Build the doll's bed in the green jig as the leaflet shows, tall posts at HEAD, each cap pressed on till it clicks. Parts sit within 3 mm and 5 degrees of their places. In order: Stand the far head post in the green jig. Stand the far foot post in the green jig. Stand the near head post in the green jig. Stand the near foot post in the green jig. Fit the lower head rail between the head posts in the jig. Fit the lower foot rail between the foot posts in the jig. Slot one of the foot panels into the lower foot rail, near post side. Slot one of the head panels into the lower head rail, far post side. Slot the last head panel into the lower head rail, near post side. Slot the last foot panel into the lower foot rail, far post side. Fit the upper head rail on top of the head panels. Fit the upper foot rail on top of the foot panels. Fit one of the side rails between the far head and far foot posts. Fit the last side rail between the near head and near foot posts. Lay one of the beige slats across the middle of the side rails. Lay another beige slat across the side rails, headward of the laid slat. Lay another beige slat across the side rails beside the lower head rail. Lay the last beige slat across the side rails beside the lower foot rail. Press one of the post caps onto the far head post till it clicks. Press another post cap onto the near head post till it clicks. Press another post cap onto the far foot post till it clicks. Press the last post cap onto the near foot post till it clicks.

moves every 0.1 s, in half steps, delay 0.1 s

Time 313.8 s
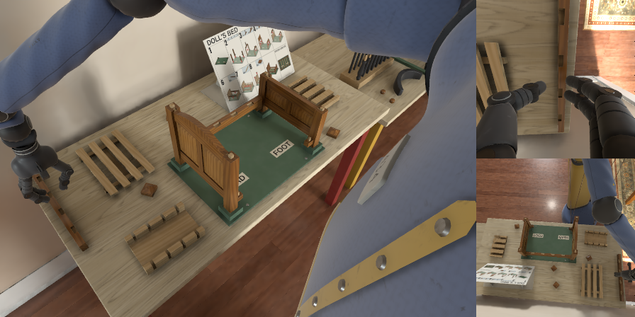C550 R362711392497600497424495435034t500471677i515528678m485527678e457563405

R492506489500494502500
R497504492
hold
R502498498
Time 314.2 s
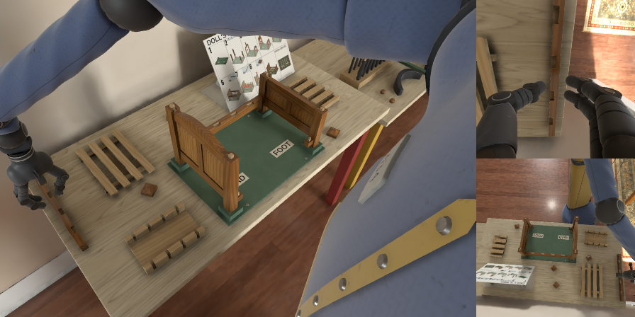C550 R359714390496600497427495431034t500471677i515528678m485527678e455565401

hold
hold
hold
R504514497502500500500
R504534497
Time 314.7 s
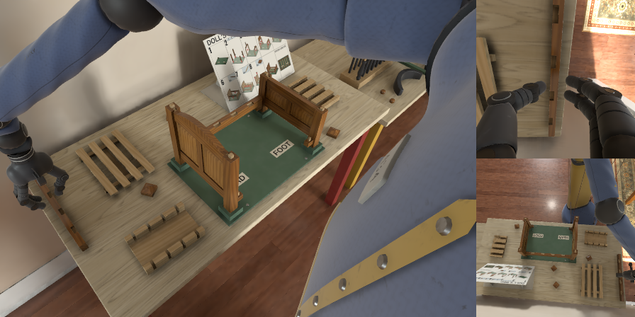C550 R359714390496600497427495432034t500471677i515528678m485527678e455566401

R504546497
R502542500
R502536498
R502524498
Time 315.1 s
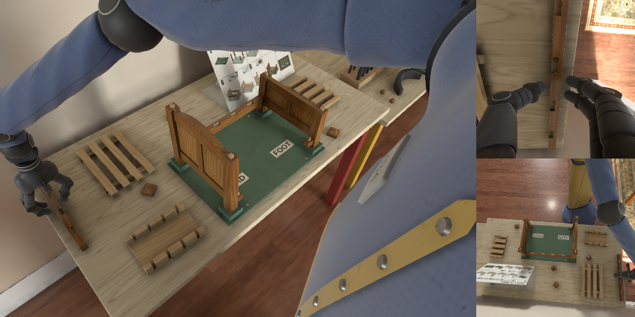C550 R360724390497600497427496431034t500471677i515528678m485527678e454573396

R504512497
hold
hold
Rt500504500i500495500m500495500
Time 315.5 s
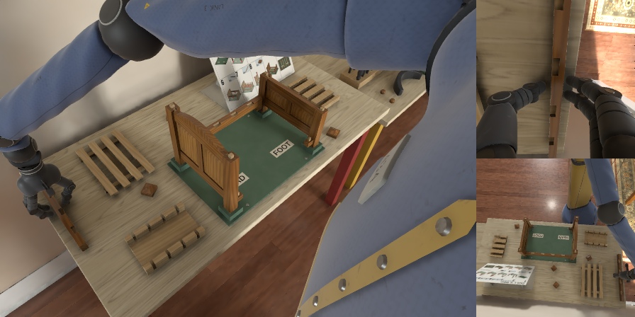C550 R360727390496600497427495432034t500471677i515528678m485527678e454576394

Rt500505500m500494500
Rt500505500i500494500m500494500
Rt500505500i500494500m500494500
Rt500505500i500494500m500494500
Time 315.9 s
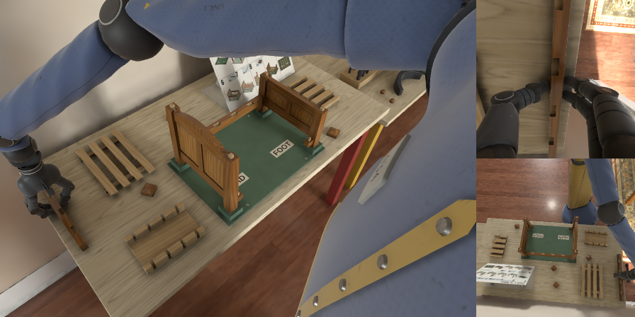C550 R360727390496600497427495432023t500476677i515522678m485522678e454576394

Rt500505500i500494500m500494500
R502496498t500501500i500494500m500500499
Rt500508497i500494497m500493497
Rt500517493i500488495m500487495
Rt500524489i500483492m500482493
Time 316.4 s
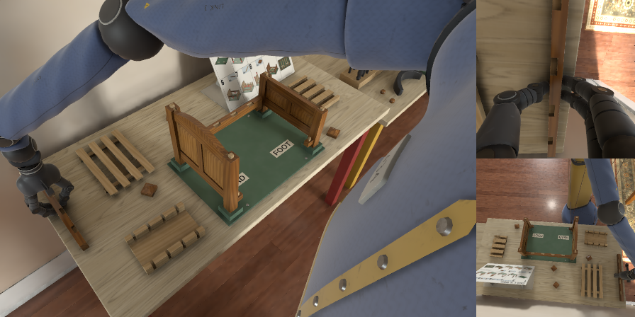C550 R360727390496600497427495432017t500478677i515518679m485519678e454576394

R502492498
R502474498500498498500i500483493m500482493
R502452498
R502424498500498500500e499446524
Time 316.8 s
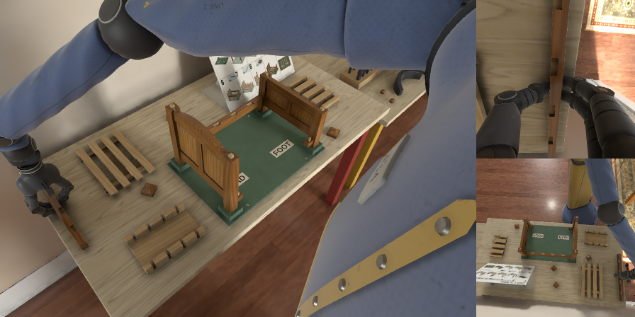C550 R360725390497600497428496431014t500481676i515517678m485517678e454575395

R504400497500498500500
R502386498500498500500
R504386497500496498500
R506384497500496498500e505426526
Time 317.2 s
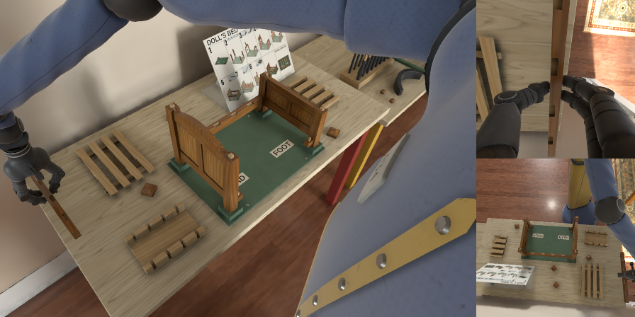C550 R360706390496600497429495430014t500481676i515517678m485517678e456559405

R506384499500496498500e509424523
R512386500500494498500e509426523
R519388504500492498500e516430526
R529388506500490498500e525432533
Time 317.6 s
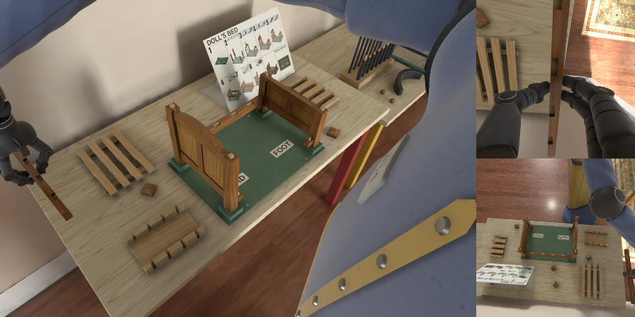C550 R361682390496600498432496427014t500481676i515517678m485517678e459541413

R540392511498488498500e533428538
R550400516498486498500e542432543
R563410518500484498500e548436544
R578422522500482498500e557444549
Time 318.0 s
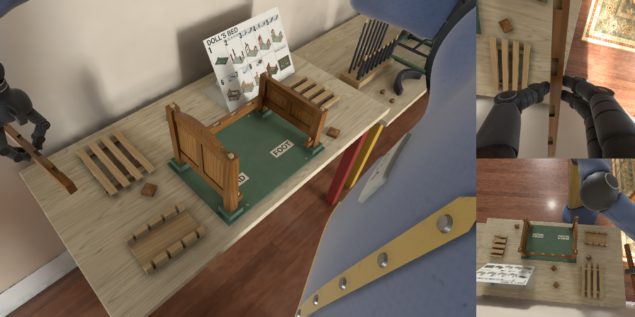C550 R369659393496600497438495422014t500481676i515517678m485517678e468524423

R588436527500480498500e568448554
R597456530500478498500
R601470531500476498500
R605484533500476498500
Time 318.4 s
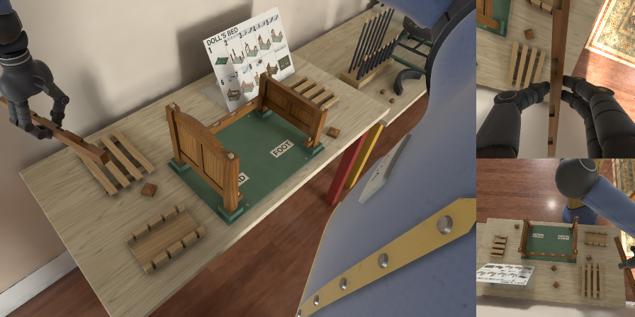C550 R387646400497600497451496413014t500481676i515517678m485517678e484512436

R607494532500476498500e579486550
R609500530500476498500e579488546
R607498528500476498500e580492544
R608498526500476498500e591512548
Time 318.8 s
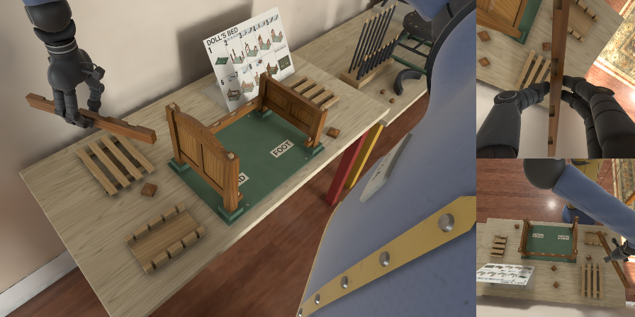C550 R410644407497600497467496406014t500481676i515517678m485517678e502507448

R608498524500476498500e597530550
R610498524500476498500
R610498522500474498500
R609500516500474498500e597522534
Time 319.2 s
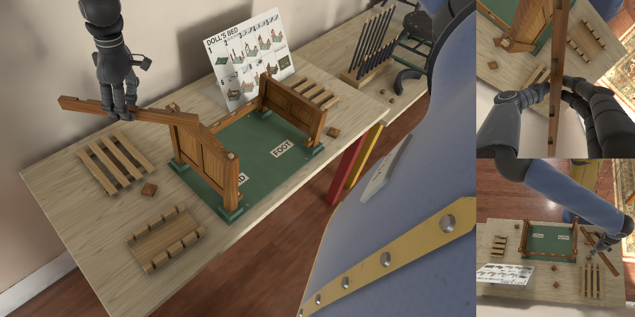C550 R433645414498600496485496401014t500481676i515517678m485517678e524510458

R609498514500474498500e605534533
R609498514500474498500
R611500514500474498500
R608498512500474498500
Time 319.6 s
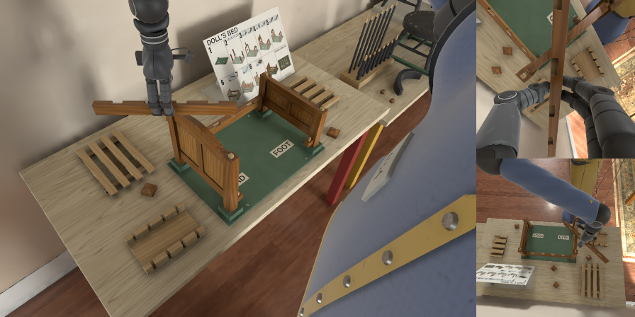C550 R457645418499600496505496400014t500481676i515517678m485517678e547515465

R610500510502474498500
R610498506500474498500e612520505
R610498506500474498500e615522501
R610498506500474498500e623532496
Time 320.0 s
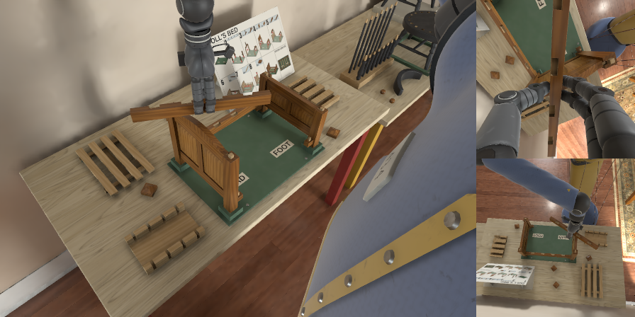C550 R481645422500600496525496403014t500481676i515517678m485517678e572519468

R610498506500472500500e625536487
R611500503500472498500
R609498504502474498500
R607500504502474498500
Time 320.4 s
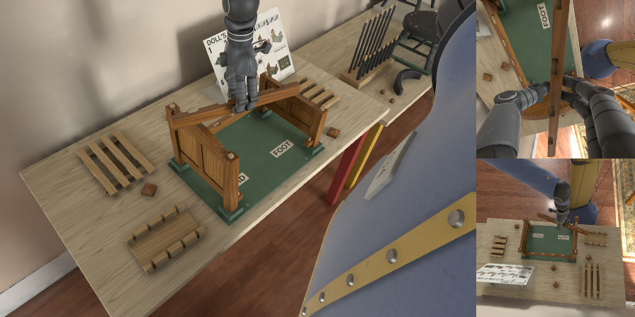C550 R505645424501600495544496410014t500481676i515517678m485517678e599527466

R605500504500474498500
R595506504500476498500
R583514503502480498500
R559538502502484498500i500482493m500483494
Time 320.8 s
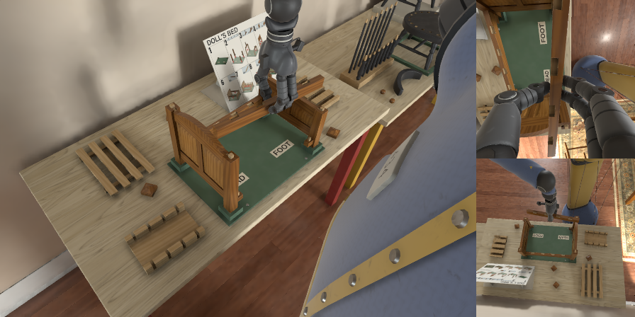C550 R528646426502600496561496421014t500481676i515517678m485517678e627539458

R536562501502490498500
R516574500502494500500
R504572499500496500500
R500558498
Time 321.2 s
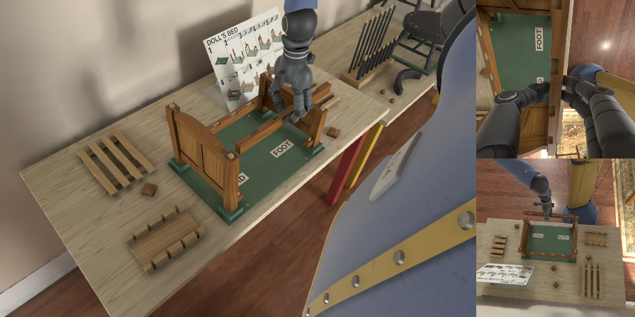C550 R537659426503600497567496426014t500481676i515517678m485517678e634542454

R502544498
R502528498
R503518496
R501510496
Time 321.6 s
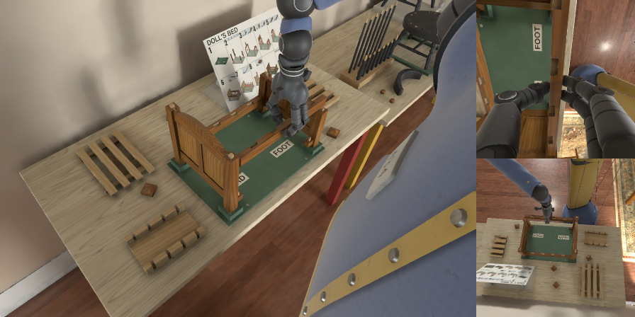C550 R537670427503600496568495427014t500481676i515517678m485517678e629541457

R500504498
hold
R500498498
hold
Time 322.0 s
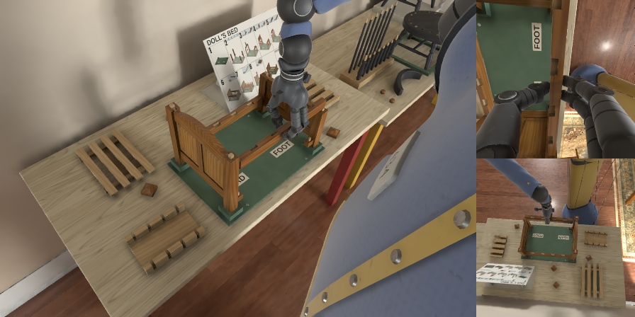C550 R537672427503600496568495427014t500481676i515517678m485517678e628541457

hold
hold
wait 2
R495502493500498500500
R488510487
